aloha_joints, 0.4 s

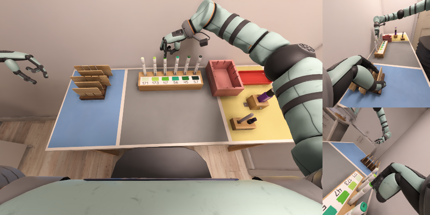R joints 79 37 -63 62 -74 75 95, 560 -20 170, -9 27 -96, -3 96 27, 0, tips 17 37 67, 14 42 105, 5 36 63. L joints 98 94 -120 75 -42 94 87, 405 439 206, -43 -36 -83, -64 76 0, 15, tips 13 -20 104, 13 -59 105, 6 -36 62. Torso joints 249. Base. Head 0 57. Camera 119 2 553, 44 0 -90, 0 -100 0
[1.717, 1.643, -2.091, 1.310, -0.730, 1.644, 1.518, 0.19, 0.013, -0.020, 0.104, 0.013, -0.059, 0.105, 0.006, -0.036, 0.062, 1.379, 0.637, -1.102, 1.077, -1.290, 1.309, 1.657, 0.00, 0.017, 0.037, 0.067, 0.014, 0.042, 0.105, 0.005, 0.036, 0.063, 0.249, 0.000, 0.000, 0.000, 0.000, 0.999]

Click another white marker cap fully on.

[1.714, 1.628, -2.090, 1.293, -0.727, 1.651, 1.517, 0.19, 0.013, -0.020, 0.104, 0.013, -0.059, 0.106, 0.006, -0.037, 0.062, 1.366, 0.612, -1.114, 1.035, -1.294, 1.310, 1.626, 0.00, 0.017, 0.037, 0.067, 0.014, 0.040, 0.105, 0.005, 0.037, 0.063, 0.247, 0.000, 0.000, 0.000, 0.000, 0.998]
